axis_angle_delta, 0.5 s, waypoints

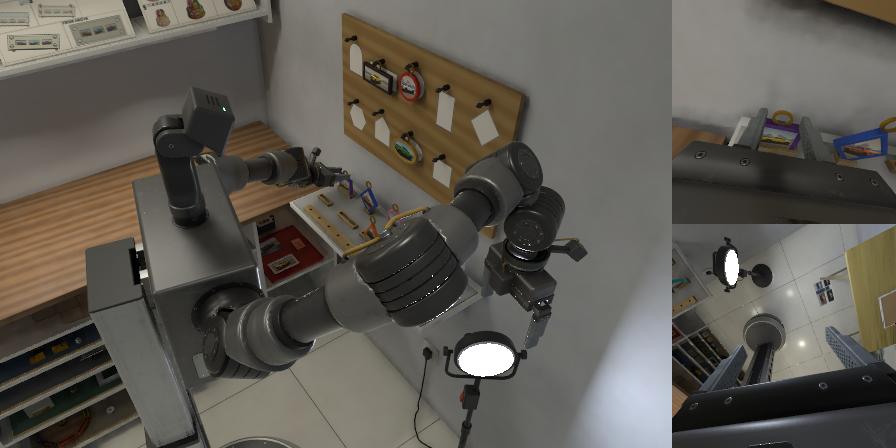R 502 -381 518, 0 0 -100, 0 -100 0, 110. L 641 706 96, 92 19 -34, 20 -98 0, 45. Base. Camera 29 -828 1209, 27 72 -63, 93 -37 -3

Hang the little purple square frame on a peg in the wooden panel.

right position: 0.0 0.0 0.0
left position: 1.2 0.3 -0.4; rotation: 0.91 0.24 0.33 0.3; gripper: 4.0
base: 0.0 0.0 0.0
